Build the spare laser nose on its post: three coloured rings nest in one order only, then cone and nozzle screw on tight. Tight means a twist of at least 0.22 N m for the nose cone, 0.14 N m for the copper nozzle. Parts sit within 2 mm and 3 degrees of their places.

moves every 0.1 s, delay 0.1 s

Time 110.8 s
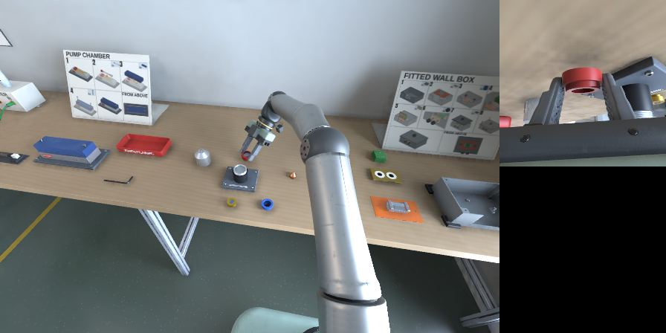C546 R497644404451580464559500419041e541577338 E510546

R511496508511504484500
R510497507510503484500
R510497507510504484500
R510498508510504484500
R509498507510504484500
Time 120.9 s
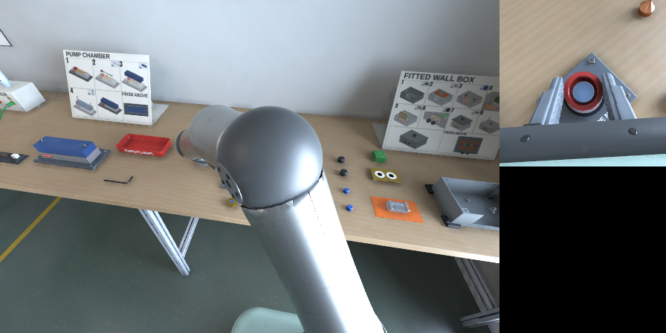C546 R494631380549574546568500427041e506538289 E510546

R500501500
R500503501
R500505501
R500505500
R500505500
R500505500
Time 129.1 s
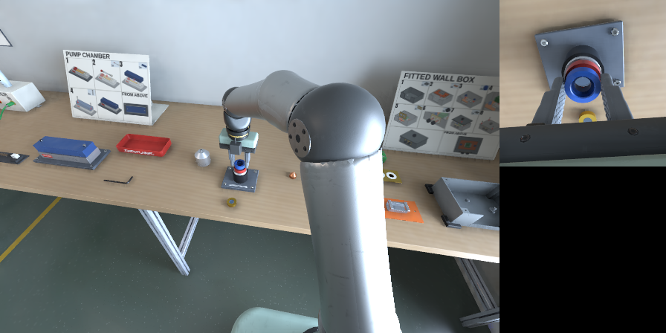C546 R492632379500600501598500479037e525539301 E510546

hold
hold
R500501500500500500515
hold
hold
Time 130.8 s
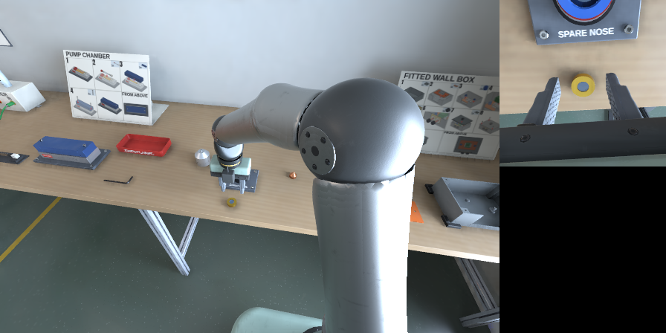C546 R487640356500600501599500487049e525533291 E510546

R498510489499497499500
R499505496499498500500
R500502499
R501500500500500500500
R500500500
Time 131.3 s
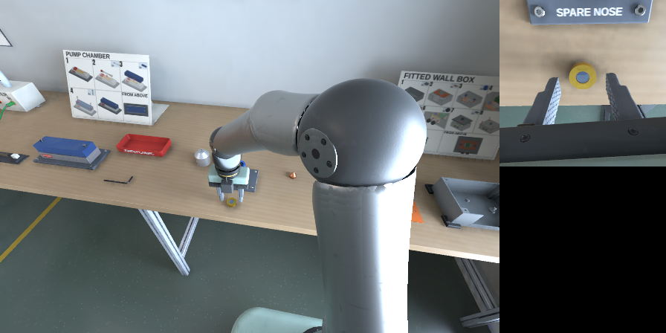C546 R486644352500600500600500492049e525532290 E510546

hold
R500501500
R500507500
R500514500
R500513501
R500508500
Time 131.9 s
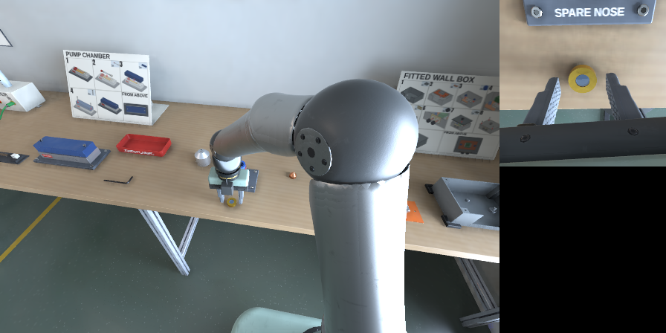C546 R486647352500600500600500492049e524533291 E510546

hold
R499501500
hold
R500500500
R500500500500500500460
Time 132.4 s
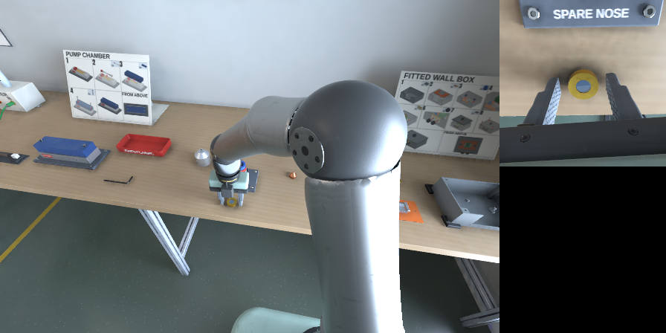C546 R486649352500600500600500492049e524534292 E510546

R500500500500500500460
R500500500500500500469
hold
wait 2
R500491501
R501481503
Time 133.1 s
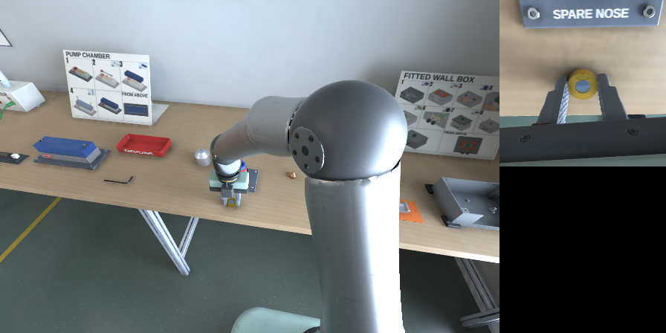C546 R486649352500600500600500492030e524534292 E510546

R502473507
R503468513
R505467520
R507469526
R508474532
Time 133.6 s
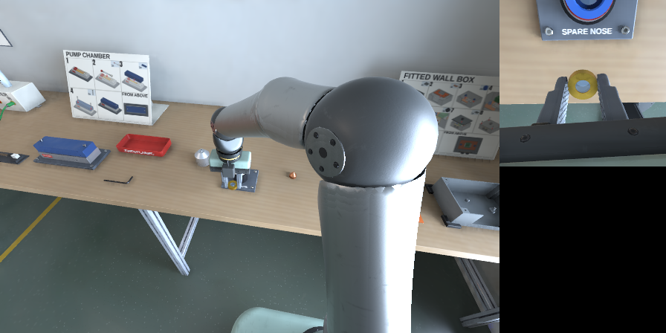C546 R488632360500600500600500492030e526532289 E510546

R509480535
R508489534
R507497529501500499500
R505504520
R503508511
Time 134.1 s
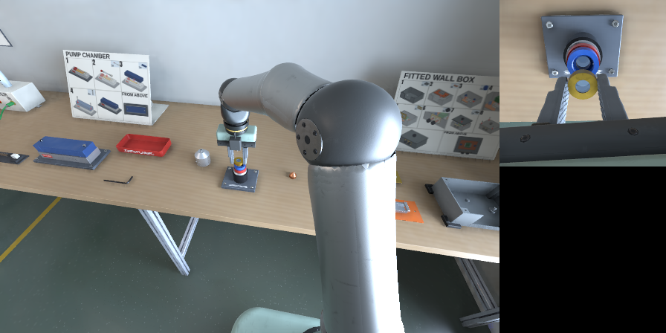C546 R492625377501600500600499492030e526536298 E510546

R501506505
hold
hold
hold
R500502500
R500504500
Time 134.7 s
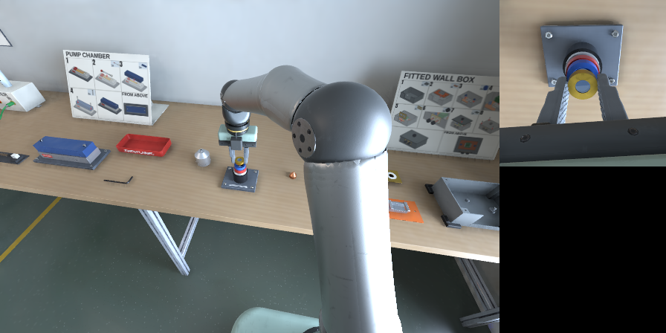C546 R492627379501600501600499492030e526538300 E510546

R500505500
R500505500
R500505500
R500505500
hold
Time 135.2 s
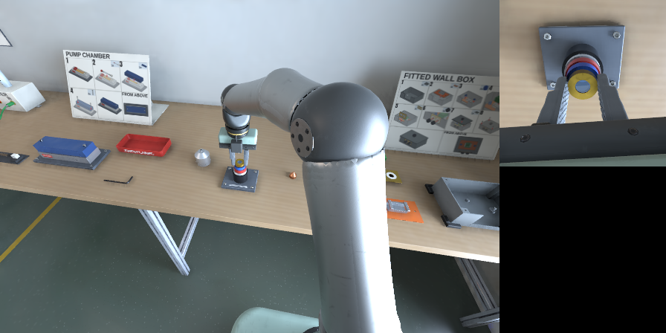C546 R492630379501600501600499492030e526538301 E510546

hold
R500501500500500501515
hold
hold
hold
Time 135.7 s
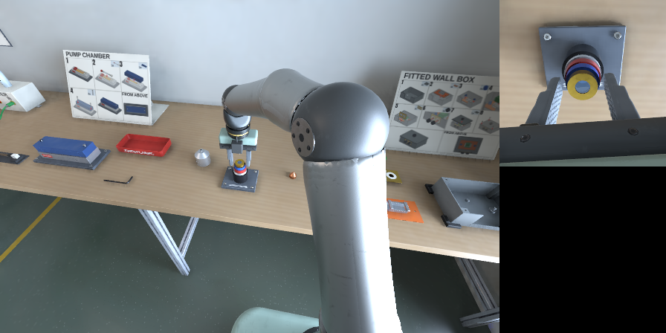C546 R492630379500600501600500492045e526538301 E510546

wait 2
R498493501500493499528
R495486503500485500500
R488485508500482500500
R480487513500482500500
R473492516500482500500
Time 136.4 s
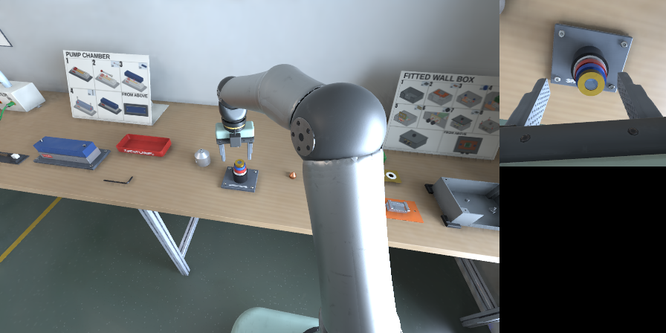C546 R488625381500600501599500513073e526539302 E510546

R472496517500482500500
R471500519500482500500
R470503519500482500500
R471506518500482500500
R471508518500482500500
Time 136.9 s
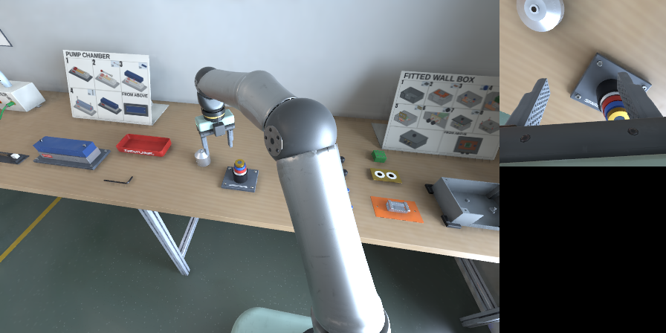C546 R472624391500600500588500547073e519549313 E510546

R472509518500482500500
R472511517500482500500
R476512515500482500500
R480512513500482500500
R487511509501482500500
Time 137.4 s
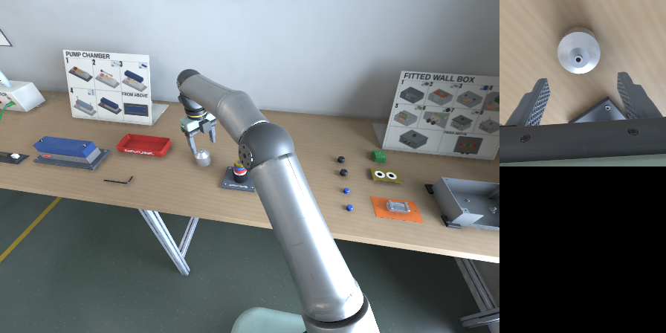C546 R458630400500600500567500575073e509567324 E510546

R492509505501484501500
R497504502500490500500
R499502500500497500500
hold
hold
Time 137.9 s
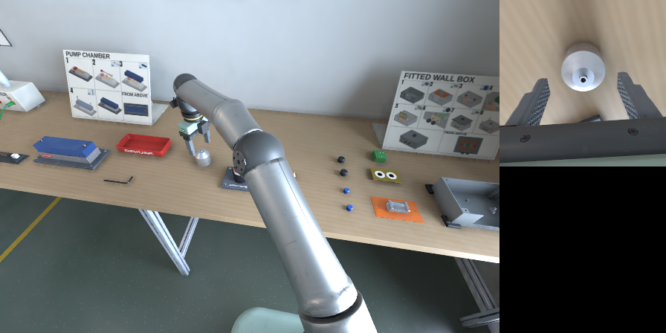C546 R455633402500600500551500586073e505573327 E510546

R500511501
R501521500
R501528500
R500529500
R500523500
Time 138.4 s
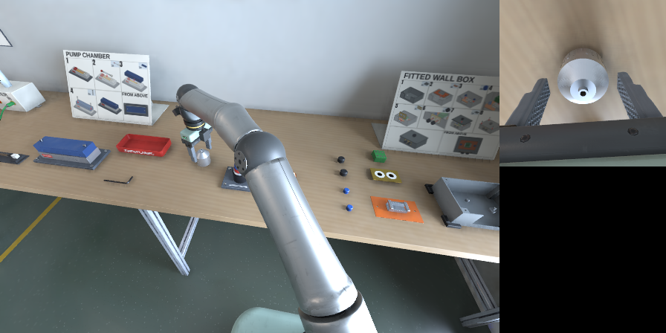C546 R455643402500600500551500586073e506574328 E510546

R501512500
R501505500
hold
hold
hold
R500500500500500500460
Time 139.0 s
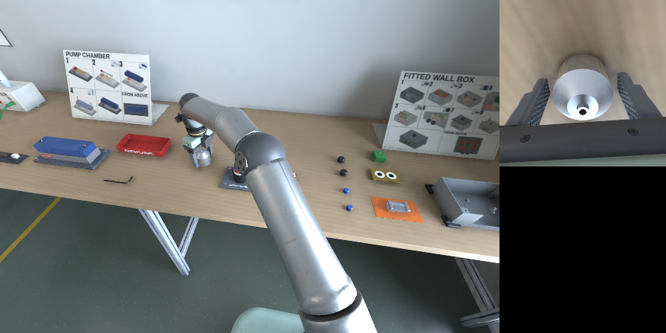C546 R455648402500600500551500586073e506575328 E510546

R500500500500500500460
R500500500500500500460
R500500500500500500490
R500500500500500500490
R500500500500500500490
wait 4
R503492498500492500500
R507485495500484500500
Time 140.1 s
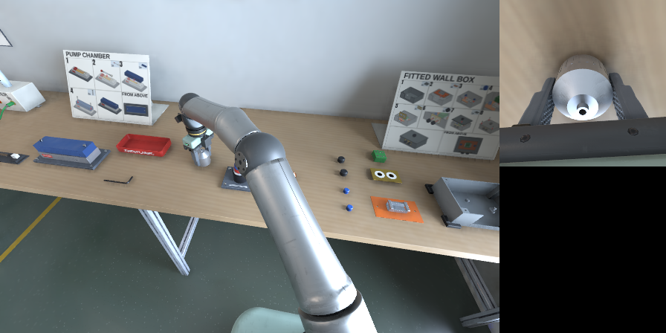C546 R455648402500600500550500587055e506575328 E510546

R514478491500482500500
R519475488500482500500
R523473486500482500500
R525474484500482500500
R526476483500482500500
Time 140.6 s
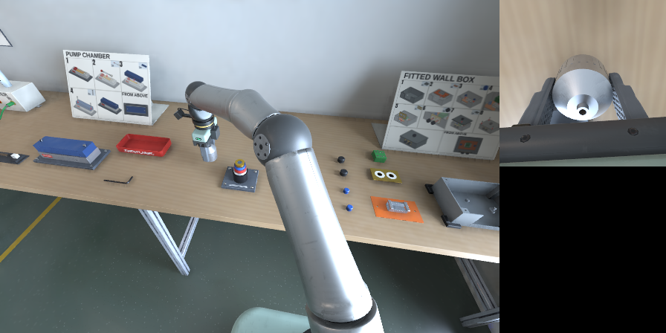C546 R465635396500600501517499599055e515562324 E510546

R528476483499482500500
R528478483499482500500
R528480482500483499500
R529482481500483499500
R530485481499482500500
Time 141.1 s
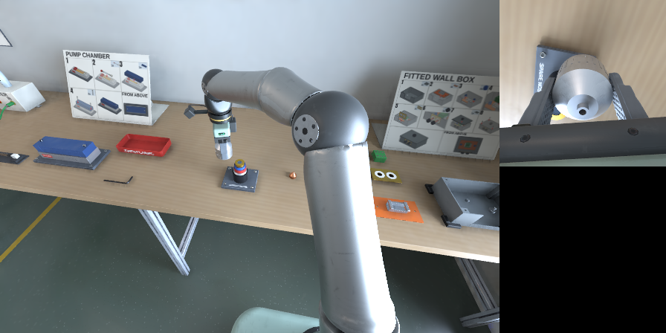C546 R480623386500600501483499598055e529547313 E510546

R528494483499482500500
R522502486500482500500
R513508492500482500500
R507510497500484500500
R502507499500490500500
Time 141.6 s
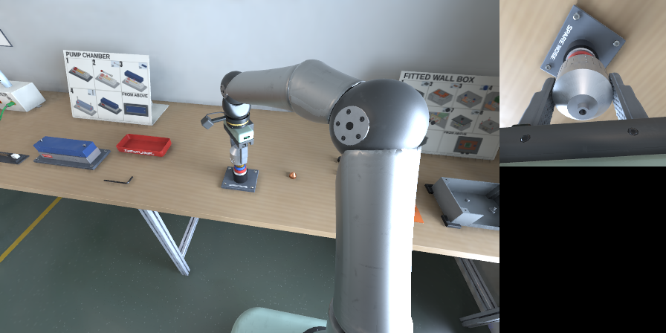C546 R492623379499600500450499587055e538539305 E510546

hold
hold
hold
R500500501
R500502501
R500504500
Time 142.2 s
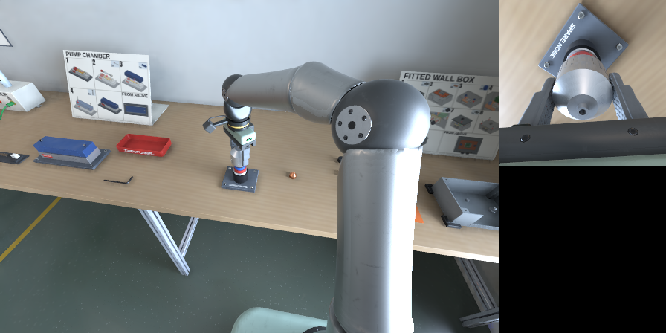C546 R492624379499600500445499584055e539539305 E510546

R500505499
R500505500
R500505500
R500505500
R500504500
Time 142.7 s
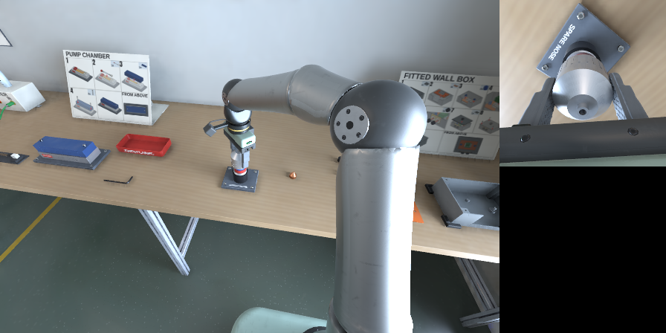C546 R492627379499600500445499584055e539540306 E510546

R500505500
R500505500
R500504500
R500504500
R500505500
